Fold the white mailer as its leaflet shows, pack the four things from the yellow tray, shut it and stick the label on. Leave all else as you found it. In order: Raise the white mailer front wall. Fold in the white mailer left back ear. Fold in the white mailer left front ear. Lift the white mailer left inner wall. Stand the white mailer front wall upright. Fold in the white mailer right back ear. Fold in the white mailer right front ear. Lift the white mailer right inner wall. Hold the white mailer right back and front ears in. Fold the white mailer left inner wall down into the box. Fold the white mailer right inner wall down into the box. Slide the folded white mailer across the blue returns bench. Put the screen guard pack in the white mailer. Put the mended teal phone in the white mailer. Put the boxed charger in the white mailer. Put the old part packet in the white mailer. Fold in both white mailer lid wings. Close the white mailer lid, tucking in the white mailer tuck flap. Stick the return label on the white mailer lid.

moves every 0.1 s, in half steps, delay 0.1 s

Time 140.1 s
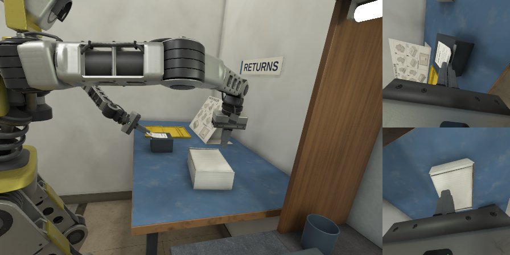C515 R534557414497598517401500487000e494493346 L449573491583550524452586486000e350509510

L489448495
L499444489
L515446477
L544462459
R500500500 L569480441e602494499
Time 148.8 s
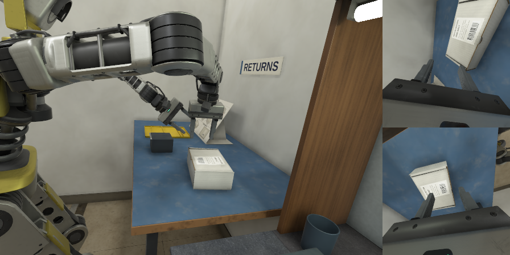C515 R512548410498598518401500487059e492486332 L502549450581557511443582492060e405494489

hold
R500500500
hold
hold
hold
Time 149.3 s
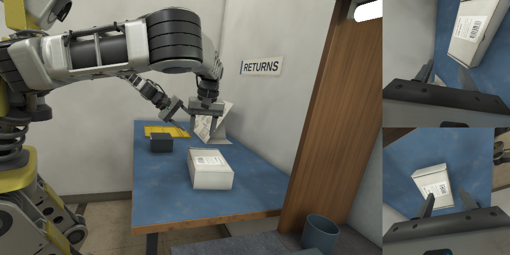C515 R512546409498598517401500487059e492486331 L502547451581557511443582492060e405494489

hold
hold
hold
hold
hold
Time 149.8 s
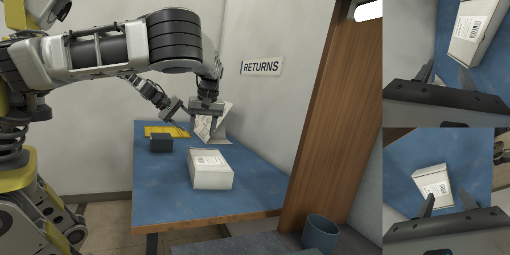C515 R512546409498598517401500487059e492486331 L502548451581557511443582492060e405494489

done
